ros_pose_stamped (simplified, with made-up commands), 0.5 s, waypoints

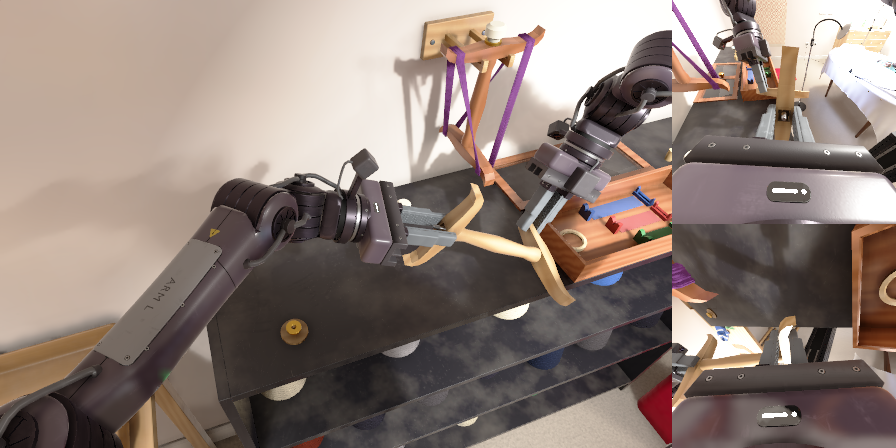R 483 -198 1126, -18 53 -83, -30 -83 -47, 14. L 468 -16 1201, -23 -93 -30, -97 25 -3, 23. Base. Camera 130 251 1661, 64 -21 -74, -33 -94 -2
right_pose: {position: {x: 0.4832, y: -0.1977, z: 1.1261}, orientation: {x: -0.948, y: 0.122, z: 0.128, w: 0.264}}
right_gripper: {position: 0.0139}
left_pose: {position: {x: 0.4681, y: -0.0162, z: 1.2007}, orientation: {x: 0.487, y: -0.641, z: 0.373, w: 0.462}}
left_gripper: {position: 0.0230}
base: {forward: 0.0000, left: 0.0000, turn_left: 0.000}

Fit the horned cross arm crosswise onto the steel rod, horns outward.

right_pose: {position: {x: 0.4831, y: -0.1975, z: 1.1266}, orientation: {x: -0.948, y: 0.122, z: 0.129, w: 0.265}}
right_gripper: {position: 0.0000}
left_pose: {position: {x: 0.4681, y: -0.0153, z: 1.2012}, orientation: {x: 0.487, y: -0.641, z: 0.373, w: 0.462}}
left_gripper: {position: 0.0380}
base: {forward: -0.0001, left: 0.0001, turn_left: 0.000}
